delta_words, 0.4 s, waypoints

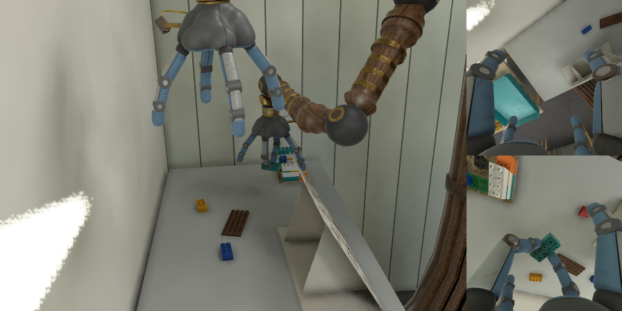R 107 625 1503, -1 100 0, -41 -1 -91, 25, tips 0 -21 178, 116 0 177, 0 23 178, -121 0 175. L -33 218 782, 0 100 0, -29 0 96, 195, tips 0 110 179, 110 0 179, 0 -110 179, -110 0 179. Camera 769, -2 37 93, 100 5 0

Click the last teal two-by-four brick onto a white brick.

R right 66 down 11 away 117 ccw 22 tipright 1 close 15t500519489i500500500m500473483r500500500 L right 0
